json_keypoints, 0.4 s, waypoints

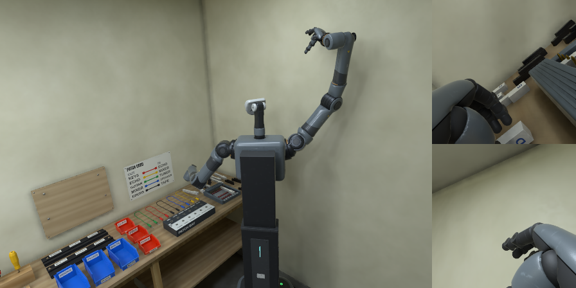R 187 -266 1941, 73 54 -42, 57 -14 81, 96, tips 17 -13 122, 29 106 123, 6 107 125, -18 107 121. L 475 487 884, 31 -19 -93, -78 51 -36, 32, tips 17 -23 124, 26 -70 125, 6 -71 125, -13 -40 67. Base. Camera -1454 -131 1916, 92 24 -32, 23 -97 -8
{"right": {"points": [99.7, -330.7, 1991.9, 154.0, -257.6, 1894.6, 220.3, -274.2, 1988.2], "thumb": [16.8, -12.7, 121.9], "index": [29.1, 106.0, 123.5], "middle": [5.6, 107.0, 124.6], "ring": [-18.0, 106.8, 121.1]}, "left": {"points": [437.9, 510.5, 995.5, 454.4, 500.4, 874.3, 494.8, 474.3, 893.0], "thumb": [16.7, -22.7, 123.6], "index": [25.7, -70.4, 124.5], "middle": [5.6, -71.1, 125.1], "ring": [-13.1, -40.2, 66.9]}, "base": [0.0, 0.0, 0.000]}

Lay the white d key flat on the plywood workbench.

{"right": {"points": [99.3, -329.7, 1993.4, 153.2, -257.5, 1895.2, 220.2, -273.9, 1988.4]}, "left": {"points": [437.6, 510.2, 995.7, 458.6, 497.1, 876.6, 490.0, 476.9, 891.1], "thumb": [16.8, -29.0, 123.6], "index": [25.6, -64.5, 124.5], "middle": [5.6, -64.0, 124.3], "ring": [-13.2, -39.8, 66.6]}, "base": [-0.1, 0.0, 0.001]}
